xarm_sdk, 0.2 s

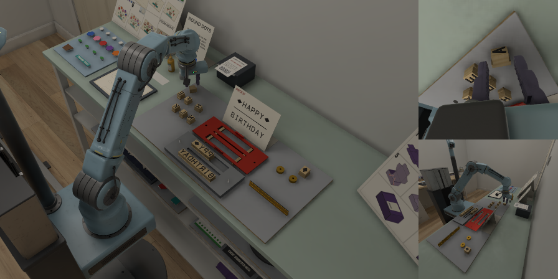R 598 187 49, 0 0 -100, 87 -49 0, 34. Camera -190 -774 1087, 46 49 -74, 73 -68 0
arm.set_servo_cartesian([598.2, 187.4, 49.1, 179.8, -0.1, 60.9])
arm.set_gripper_position(398)

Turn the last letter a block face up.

arm.set_servo_cartesian([599.4, 190.5, 58.1, 179.6, 5.1, 60.8])
